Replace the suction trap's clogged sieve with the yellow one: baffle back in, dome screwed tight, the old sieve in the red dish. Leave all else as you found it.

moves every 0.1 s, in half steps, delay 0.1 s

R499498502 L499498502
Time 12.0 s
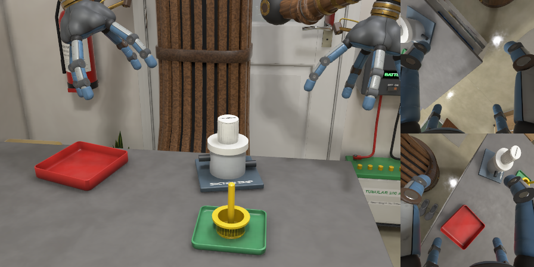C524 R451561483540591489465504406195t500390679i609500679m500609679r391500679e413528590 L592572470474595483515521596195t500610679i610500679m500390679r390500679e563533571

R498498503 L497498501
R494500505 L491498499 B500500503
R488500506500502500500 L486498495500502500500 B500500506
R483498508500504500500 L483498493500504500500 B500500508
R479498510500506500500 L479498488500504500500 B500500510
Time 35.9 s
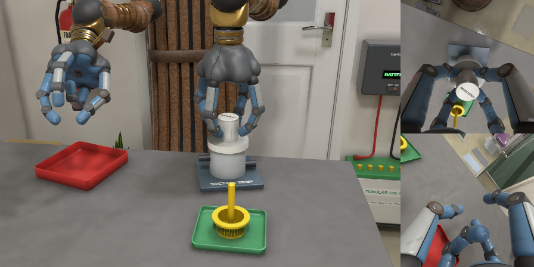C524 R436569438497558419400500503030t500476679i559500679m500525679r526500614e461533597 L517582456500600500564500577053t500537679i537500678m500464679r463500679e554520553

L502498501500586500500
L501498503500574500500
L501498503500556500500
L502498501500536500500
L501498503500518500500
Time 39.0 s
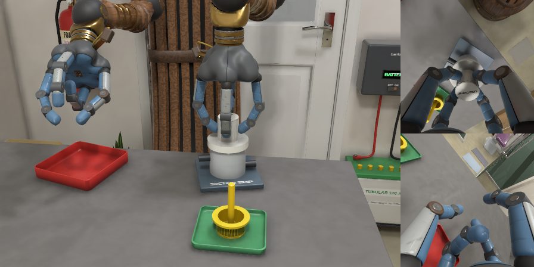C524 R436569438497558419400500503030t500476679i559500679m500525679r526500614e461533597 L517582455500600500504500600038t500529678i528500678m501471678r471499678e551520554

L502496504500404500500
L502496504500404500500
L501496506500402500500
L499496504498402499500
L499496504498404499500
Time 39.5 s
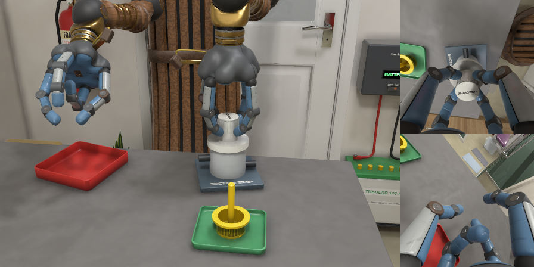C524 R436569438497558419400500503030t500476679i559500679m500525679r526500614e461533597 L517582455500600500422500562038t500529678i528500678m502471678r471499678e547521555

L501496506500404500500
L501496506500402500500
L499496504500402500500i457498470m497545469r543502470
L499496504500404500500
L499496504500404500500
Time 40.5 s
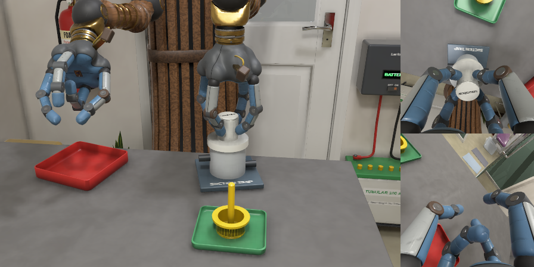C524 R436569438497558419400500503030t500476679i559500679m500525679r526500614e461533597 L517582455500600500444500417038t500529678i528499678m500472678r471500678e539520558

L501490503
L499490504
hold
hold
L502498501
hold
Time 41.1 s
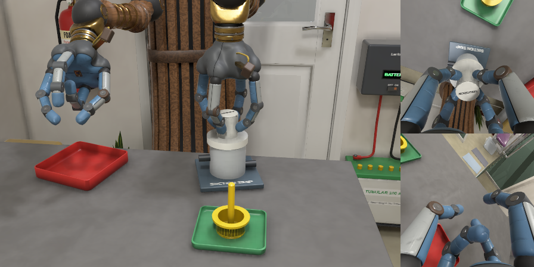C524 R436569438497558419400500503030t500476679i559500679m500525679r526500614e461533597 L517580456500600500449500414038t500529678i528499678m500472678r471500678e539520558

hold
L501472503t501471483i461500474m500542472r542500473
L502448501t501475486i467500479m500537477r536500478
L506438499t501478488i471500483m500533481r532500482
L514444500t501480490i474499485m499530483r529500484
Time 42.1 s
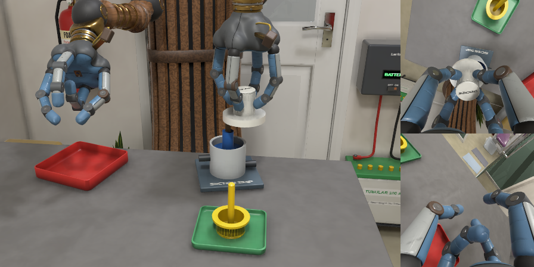C524 R436569438497558419400500503030t500476679i559500679m500525679r526500614e461533597 L528567453500600500452500413039t500530679i529500678m501471678r470500679e540519554

L581556485500480500500t501485492m499523488
L573566485500480500500t501485493i481499491r522500489
L568570486498480499500t501485492i481499490
L558568489498484499500t501485493
L546562493498490499500t501485493
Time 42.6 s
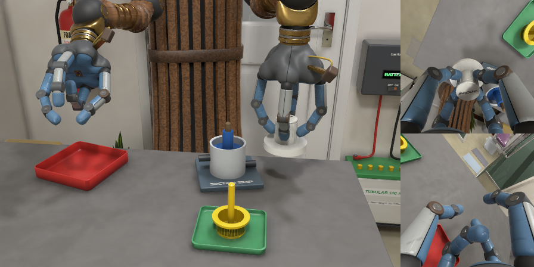C524 R436569438497558419400500503030t500476679i559500679m500525679r526500614e461533597 L550583447500600501468501405039t500530679i529500678m500471679r470500679e547518551

L529560496
L514560500
L504550501
L499536502
L499518502
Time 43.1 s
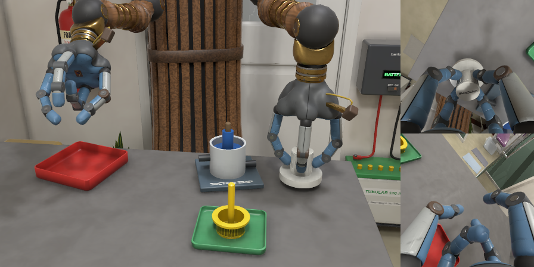C524 R436569438497558419400500503030t500476679i559500679m500525679r526500614e461533597 L557600446500600501473501404039t500530679i529500678m500471679r470500679e550517549

L501504503497498501500
hold
Lt501485493i482499491m500522489
Lt501489495i486499494m500517492r517500492
Lt500496498i495500498m500506497r506500497
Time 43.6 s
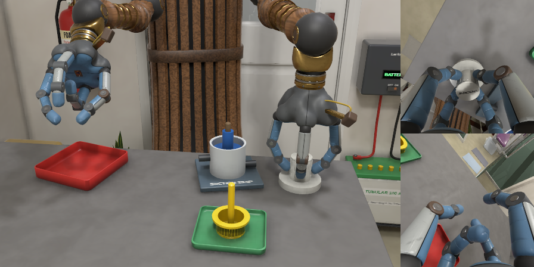C524 R436569438497558419400500503030t500476679i559500679m500525679r526500614e461533597 L557602446500600500473500404039t500530679i529500679m501471679r470500679e550518549

L499496502t500501500i501500500m500499500r499500500
Lt500501500r499500500
L501492503t500502500i501500500m500499500r498500500
L501474503t500502500i502500500m500498500r498500500
L499456502t500505499i506500499m500494499r495500499
L493438503t500504500
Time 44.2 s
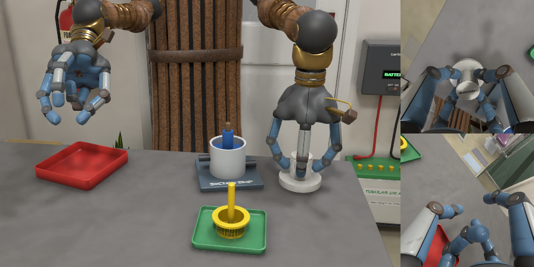C524 R436569438497558419400500503030t500476679i559500679m500525679r526500614e461533597 L557600446500600500473500404045t500533679i531500679m501469679r467500679e550518550

L485430507i504500500m499496500
L466432511501506498500r499500500
L445440516503510499500
L429444519503514499500e486500503
L419448519502518501500
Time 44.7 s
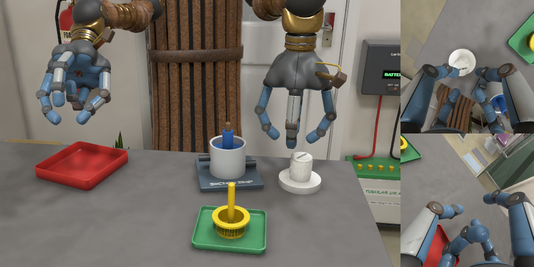C524 R436569438497558419400500503030t500476679i559500679m500525679r526500614e461533597 L550583447500600499470499405054t500537679i537500679m500463679r463500679e546519552

L415456521502520501500
L412462522502520501500
L418474521502516501500
L429482519500514500500
L443490516500510500500
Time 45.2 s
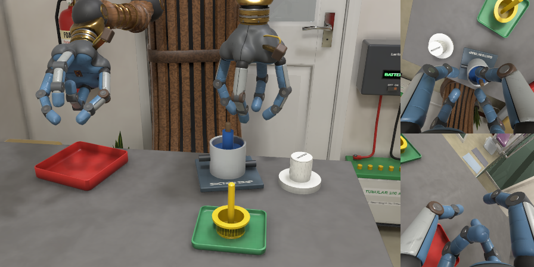C524 R436569438497558419400500503030t500476679i559500679m500525679r526500614e461533597 L527572453500600500454500411054t500537679i537500679m500463679r463500679e541520555

L458494512
L478496507502502501500
L495498504
hold
hold
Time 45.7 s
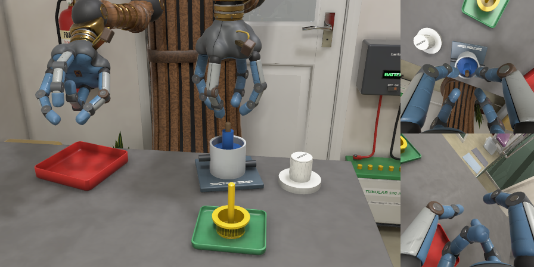C524 R436569438497558419400500503030t500476679i559500679m500525679r526500614e461533597 L517570456500600500449500414054t500537679i537500679m500463679r463500679e538519556

L501522503t500497500i497500500m500503500r502500500
L501546503t500495500i495500500m500505500r504500500
L502556504t500495500m500505500r505500500
L502552501t500495500i495500500m500505500r505500500
L502544501t500495500i495500500m500505500r505500500
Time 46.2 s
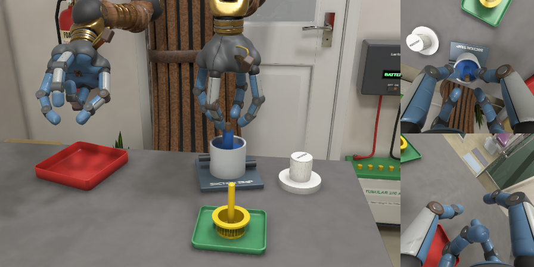C524 R436569438497558419400500503030t500476679i559500679m500525679r526500614e461533597 L517579456500600501449501414046t500533679i533500679m500467679r466500679e539520557

L501532503t500495500i495500500m500505500r505500500
L502516504t500495500i495500500m500505500r505500500
Lt500495500i495500500m500505500r505500500
Lt500495500i495500500m500505500r505500500
Lt500495500i495500500m500506500r505500500
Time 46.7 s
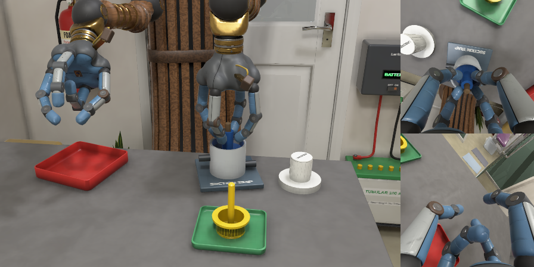C524 R436569438497558419400500503030t500476679i559500679m500525679r526500614e461533597 L517586456500600500449500414032t500525679i526500679m500474679r473500679e539520558

Lt500495500i494500500m500506500r505500500
Lt500494500i494500500m500506500r505500500
Lt500499500i497500500m500506500r505500500
Lt500500499i500500499m500501499r506500500
L501500503t500495497i495500497m500506497r503500498
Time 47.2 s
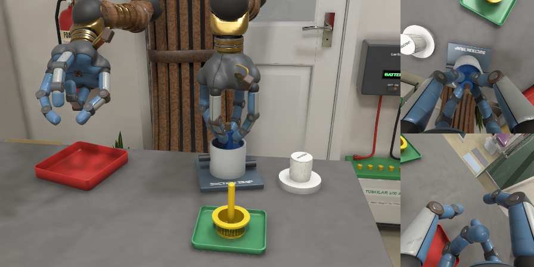C524 R436569438497558419400500503030t500476679i559500679m500525679r526500614e461533597 L517586456500600500449500414020t500520680i521500680m500479680r480500679e539520558

Lt500490496i488500494m500511494r509500495
Lt500487494i483500492m500515492r512500492
Lt500489495i485500493
L501494503m500515492
L501476503
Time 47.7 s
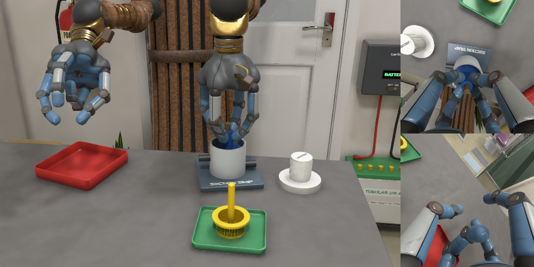C524 R436569438497558419400500503030t500476679i559500679m500525679r526500614e461533597 L517586456500600500449500414018t500518679i519500679m500480679r481500678e539520558

L501454503
L501432503
L501424503i485500492m500516492
Re485502497 L502450501t500488494i483500491m500518491r514501493
Re477502499 L502482501t500487493i481500490m500519490r515501492
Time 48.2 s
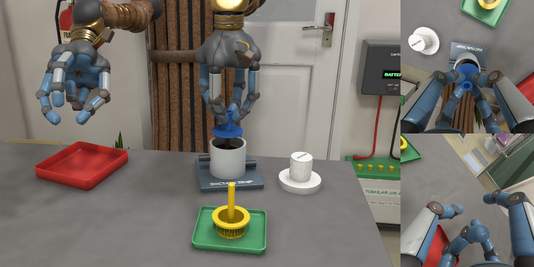C524 R436569438497558419400500503030t500476679i559500679m500525679r526500614e461533597 L517573456500600499449499414018t500518679i520500679m500480679r482500678e539520557

Re474502499 Lt500488494i483500491m500517491r514501493
Lt500490495i486500493m500515492r511501494
Re478504497
hold
Re478502497
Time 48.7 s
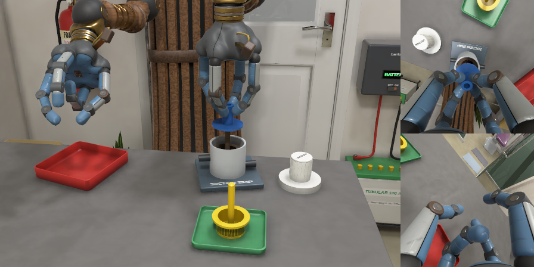C524 R436569438497558419400500504030t500476679i559500679m500525679r526500614e456533598 L517571456500600500449500414018t500518679i519500679m500481680r481500678e538519556

hold
Re481502496
hold
Re481502496
hold
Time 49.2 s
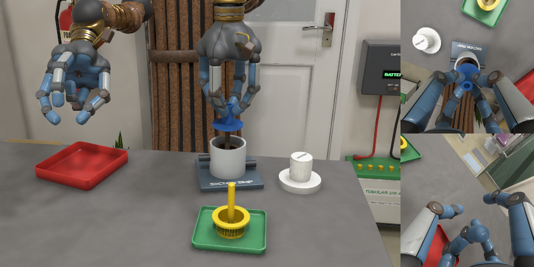C524 R436569438497558419400500503030t500476679i559500679m500525679r526500614e453534599 L517571456500600500449500414018t500518679i519500679m500481680r481500678e538519556

Re483502496
hold
Re485500494
hold
hold
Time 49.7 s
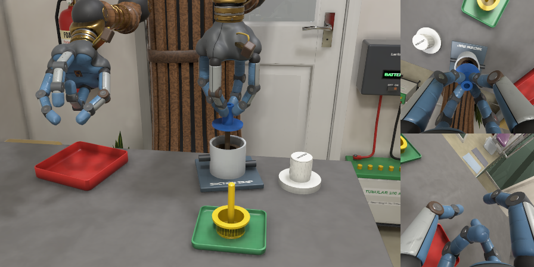C524 R436569438497558419400500504030t500476679i559500679m500525679r526500614e449534599 L517571456500600500449500414018t500518679i519500679m500481680r481500678e538519556

R502498504e488502496
R525500513502496501500e489502505 L504478501497500501500
R553500525502488501500 L508454498494498501500
R573502535502484501500 L522456496486496500500
R591504541500482500500 L538472490478492500500t501489494i484499491m500517491r513502493
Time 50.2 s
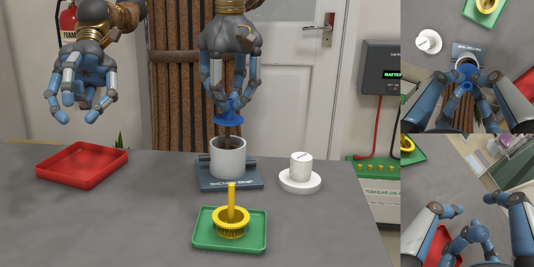C524 R440569439499559419400500501030t500476679i559500679m500525679r526500614e448534601 L517568455500600499450499414018t500518679i519500679m500481680r481500678e538520557

R597504542500480500500 L551488486473490501500t501487493i482499490m500518490r515502492
R597502542501480498500 L557496481468490500500t501490495i486499493m500515492r511502494
R595504541503480499500 L560502480468490500500t501489494i484499492m500517491r513501493
R595504541500480500500 L558502479467490502500t501488494i482499491m500518490r515501492
R595506541500480500500 L557502481464490502500t501486493i480499489m500520489r516501491
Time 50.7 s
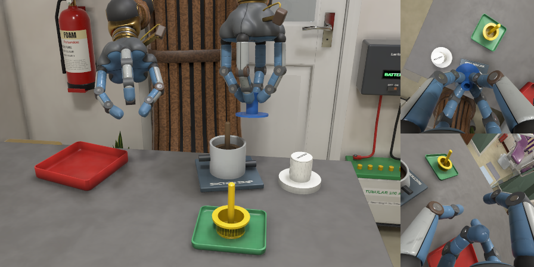C524 R468570451515560421402500481030t500476679i559500679m500525679r526500614e451533610 L531563449500596473458476413018t500518679i519500679m500481680r481500678e545526567

R594506543500480500500 L557502481464492502500t501486493
R593504542498480499500 L557504481466492503500m501520489
R593504542498480499500 L558504479466490503500i481500489
R586504537498480499500 L558504479465492505500
R577504533498482499500 L557504481465492505500
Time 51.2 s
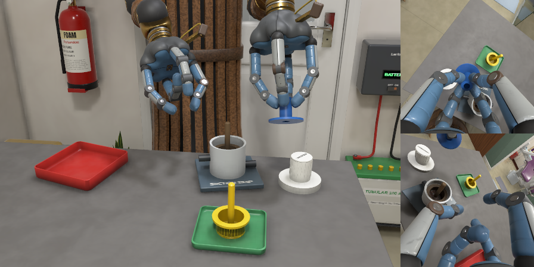C524 R495572461529559425407499464030t500476679i559500679m500525679r526500614e452532616 L546563442501583445466448421017t500518679i519499679m500481680r482500678e554531581

R561504528499486497500 L557502481465492505500
R546502522499490497500 L555502480464494507500
R525500513 L550504481469494506500
R508498506500498500500 L539504486475494505500
R499498502500498500500 L523500491483498503500
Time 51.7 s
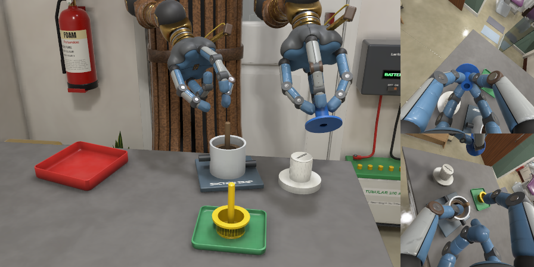C524 R510573468538559428411500454030t500476679i559500679m500525679r526500614e452532618 L561564434501563423475425438017t500518679i519499679m500481680r482500678e561533592

L507500500
L499500502497500501500t501490495i485499492m501516492r512501494
Lt501490495i486499493m501515492r511501494
L498498503t501490495
Lt501490495
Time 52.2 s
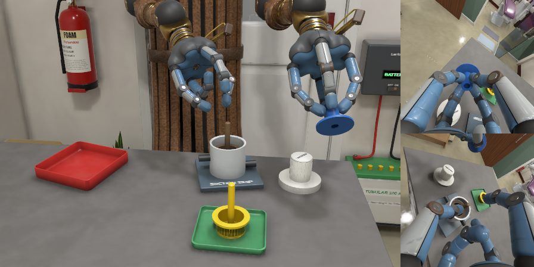C524 R510573468538559429412500453030t500476679i559500679m500525679r526500614e452532617 L565564433501557418477420444018t500518680i519499679m500481680r481500679e562534594

hold
R496498502
hold
hold
hold
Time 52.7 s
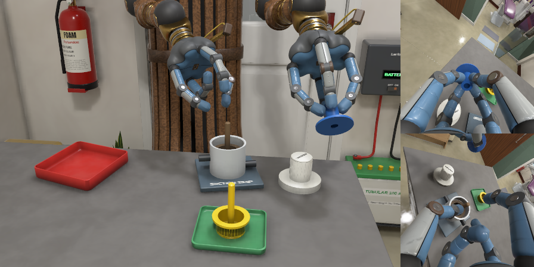C524 R510573468538559429412500453030t500476679i559500679m500525679r526500614e452532618 L565564433501557418477420444018t500518680i519499680m500481680r481500679e562534595

R506512487
R515526471
R518532464
R518530466
R514526473
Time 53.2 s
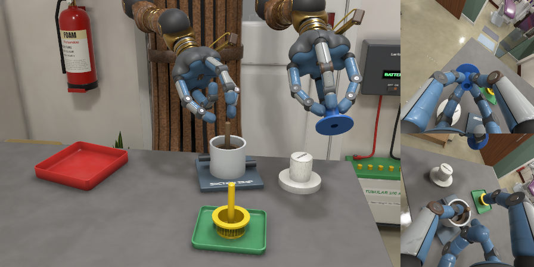C524 R513579461538559429412500453030t500476679i559500679m500525679r526500614e451533611 L565564433501557418477421444018t500518680i519499680m500481680r481500679e562534595

R511518481
R506508492
hold
hold
R499498502
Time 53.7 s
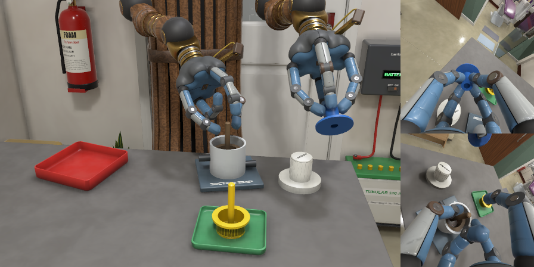C524 R515582457538559428412500453030t500476679i559500679m500525679r526500614e450534604 L565564433501557418477420444018t500518680i519499680m500481680r481500679e562534595

Rt500506501m500496500
hold
Rm500496500
Rt500506499m500495500
Rm500495499
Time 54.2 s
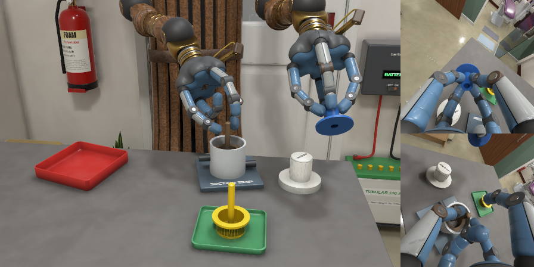C524 R515582457538559429412500453020t500481680i559500679m500521679r526500614e450534604 L565564433501557418477420444018t500518680i519499680m500481680r481500679e562534595

Rt500503499m500494499
Rm500493497 L499498502
Rt500501499m500493497
Rm500493497
Rt500502499m500493497 Lt501490495i485500492
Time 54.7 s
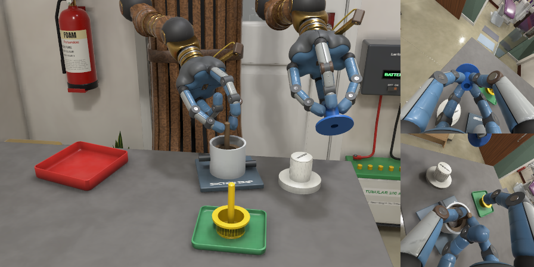C524 R515582457538559429412500453009t500485679i559500679m500513677r526500614e450534604 L565564433501557418477420444018t500518680i519499680m500481680r481500679e562534595

Rm500493497
Rt500504498
Rt500505497
R499494502t500506497
R499476502t500507496
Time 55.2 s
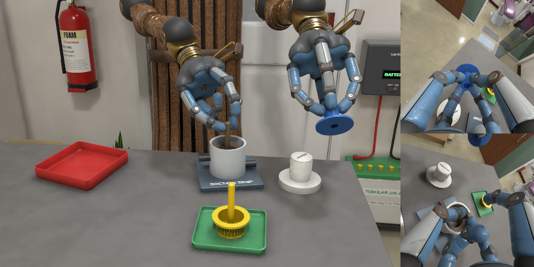C524 R515582457538559429412500453007t500484679i559500679m500511677r526500614e450534604 L565564433501557418477420444018t500518680i519500680m500481680r481500679e562534595

R499456502
R498438503
R495430504
R481444504
R462464506
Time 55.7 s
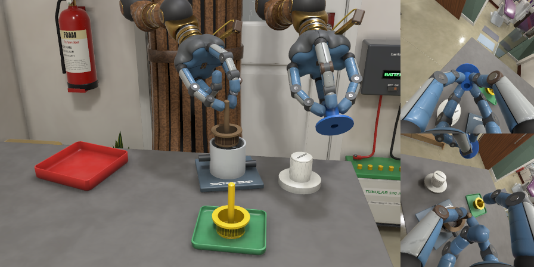C524 R514568457538559429412500453007t500485679i559500679m500512677r526500614e450534605 L565564433501557418477420444018t500518680i519500680m500481680r481500679e562534595

R437482507500504500500
R416494510500510500500
R403504511500516500500 Lt501490495r510501495
R400510511500520500500 Lt501490495
R399514513500522500500 Lt501490495
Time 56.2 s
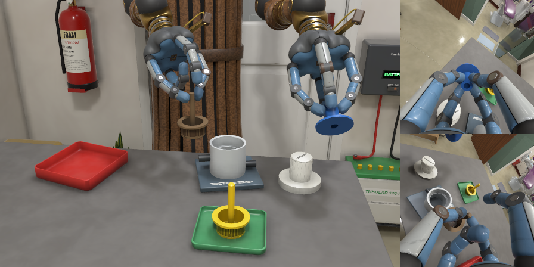C524 R493566460532559426408500461007t500485679i559500679m500512677r526500614e451533613 L565564433501557418477420444018t500518680i519500680m500481680r481500679e562534595

R399516513499524502500e492494533 Lt501490495
R397518512499524502500e482496526 Lt501490495
R400520511500522500500e489496524 Lt501490495
R400520511500522500500e495496521 Lt501490495
R399520513499524502500e499496519 Lt501490495
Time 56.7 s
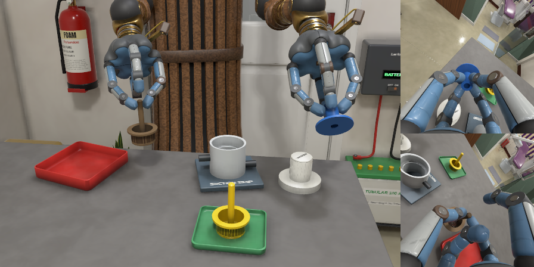C524 R465571463516559421402501481007t500485679i559500679m500512677r526500614e450531622 L565564433501557418477420444018t500518680i519500680m500481680r481500679e562534594

R399518513499524502500e498496513 Lt501490495
R402518512500524500500e493496510 Lt501490495
R410518511500522500500e495498504 Lt501490495
R423516510500518500500 Lt501490495
R439510507499514502500e497500501 Lt501490495
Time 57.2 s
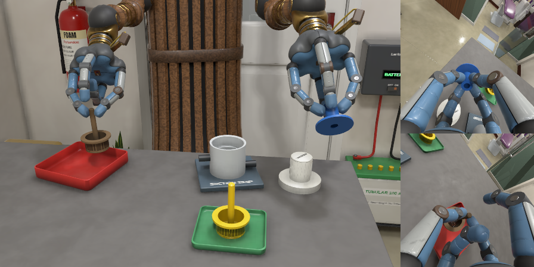C524 R438576466499559419400501501007t500485679i559500679m500512677r526500614e449530627 L564564433501557418477420444018t500518680i519500680m500481680r481500679e562533594

R455506505499510502500e494500498 Lt501490495
R478502504502506501500 Lt501490495
R492500504 Lt501490494
Lt501490494
Lt501490495
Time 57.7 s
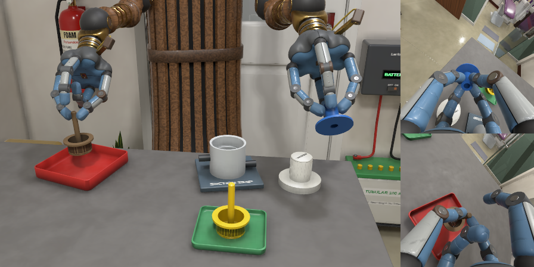C524 R430578467494559419400500508007t500485679i559500679m500512677r526500614e448530627 L564564433501557418477420444018t500518679i519500680m500481680r481500679e562533594

Lt501490495m500515492
Lt501490495
R501508503 Lt501490495
R501524503 Lt501490495
R500536500 Lt501490495
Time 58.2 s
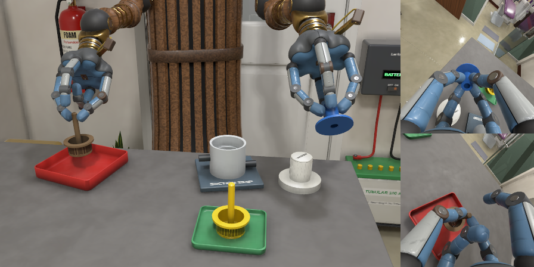C524 R430580467494559420400500508007t500485679i559500679m500512677r526500614e448530627 L564564433501557418477420444018t500518679i519500680m500481680r481500679e562533594

R500540500 Lt501490494i485499491
R501536503 Lt501490494
R499528504 Lt501490495
R501518503 Lt501490495m501515492
hold
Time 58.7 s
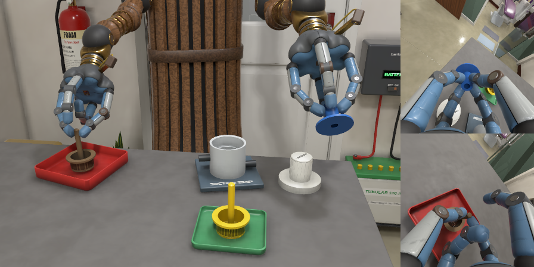C524 R430589467494559419400500508007t500485679i559500679m500512677r526500614e448530626 L564564433501557418477421444018t500518679i519499679m499481680r481500679e562533594

hold
hold
Rt500494500m500504501
hold
Rt500494500
Rt500494500m500504501
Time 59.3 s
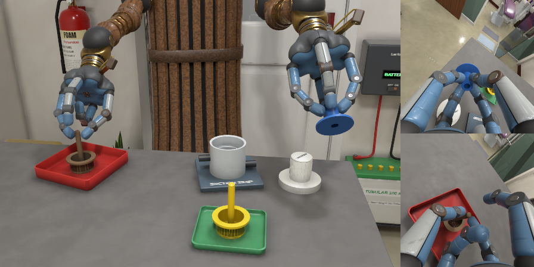C524 R430590467494559419400500508015t500480678i559500679m500515678r526500614e448530625 L564564433501557418477420444018t500518679i519499679m499481680r481500679e562533594

Rt500495500m500504500
Rm500504500
Rm500504500
Rm500504500
Rm500505501
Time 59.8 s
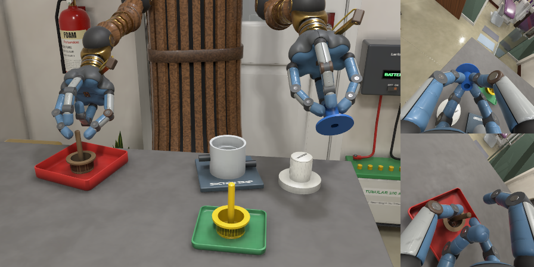C524 R430590467494559419400500508025t500475678i559500679m500520678r526500614e448530625 L564564433501557418477420444018t500518679i519499679m499481680r481500679e562533594

Rm500505501
Rm500503501
hold
R499496504
R500482517
R501466530
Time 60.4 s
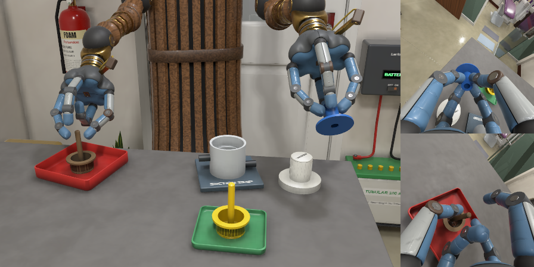C524 R430590467494559420400500508030t500475678i559500679m500524679r526500614e448530626 L564564433501557418477420444018t500518679i519499679m499481680r481500679e562533594

R503456534e495490535
R507458532e492490533
R520470514498498499500
R533484491498496499500
R553494466499492502500 Lt501490495i485500493
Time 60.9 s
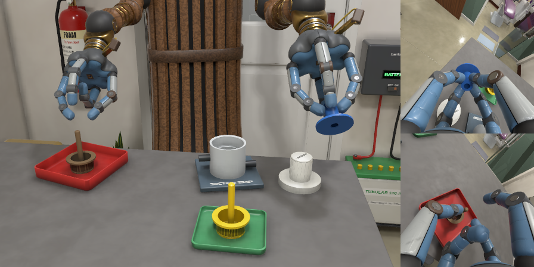C524 R432580474494559419400500507030t500475678i559500679m500524679r526500614e448528634 L564564433501557418477420444018t500518679i519499679m499481680r481500679e562533594

R570498451499488502500
R579500445500488500500
R582500445501486498500
R580498443498486499500e487516435
R583498443498486499500e486514432
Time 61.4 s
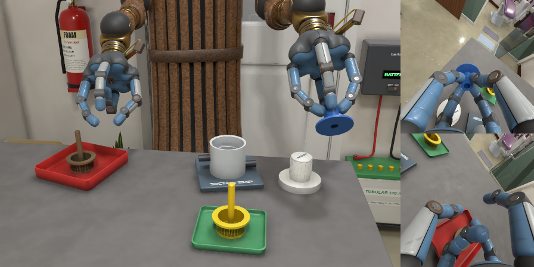C524 R451580460502559419400500497030t500475678i559500679m500524679r526500614e447531621 L565564433501557418477421444018t500518679i519500680m500481680r481500679e562533594

R583498443498486499500
R583498443498486499500
R583500443498484499500
R583500443498484499500
R583498443498486499500
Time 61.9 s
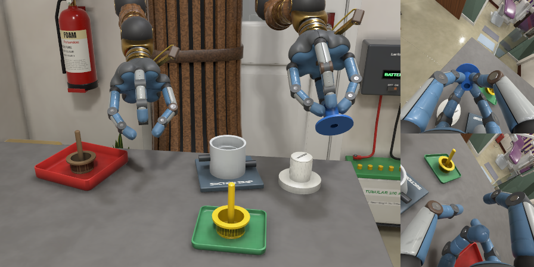C524 R474580443513557419401500484030t500475678i559500679m500524679r526500614e445534602 L565564433501557418477421444018t500518679i519500680m500481680r481500679e562534595

R581498442498486499500
R581498442498486499500
R579498445498486499500
R573498451498486499500
R564498457498488499500
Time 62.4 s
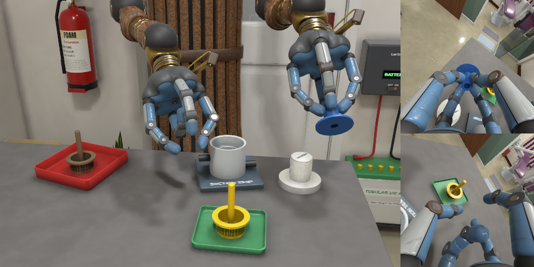C524 R497580426523556420404500472030t500475678i559500679m500524679r526500614e446533580 L565564433501557418477421444018t500518679i519500680m500481680r481500679e562534595

R550498466498490499500
R536498476498494499500
R517498490498496499500
hold
R498498503
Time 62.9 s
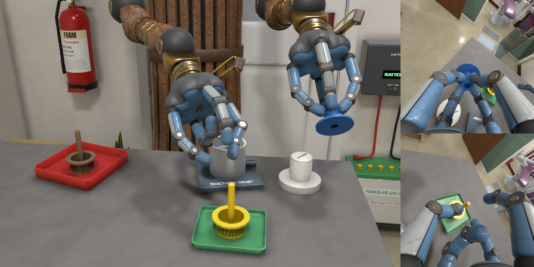C524 R510580417529555422406500465030t500475678i559500679m500524679r526500614e448530568 L565564433501557418477420444018t500518679i519500680m500481680r481500679e562534595

R499498502 Lt501490495i485500491
R499500497
R504512483
R510524468
R513530460
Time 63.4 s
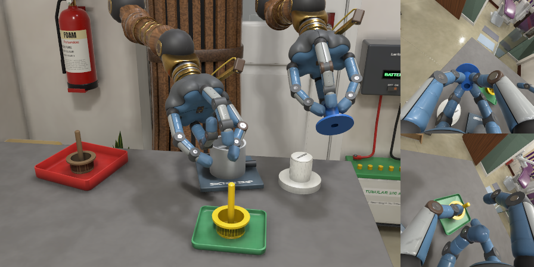C524 R510582415530554422407500464030t500475678i559500679m500524679r526500614e448530566 L565564433501557418477420444018t500518679i519500679m500481679r481500679e562534595

R511528459
R511524466
R509518477
R502508489 Lt501490495m501515492r511502494
R500500500 Lt501490495
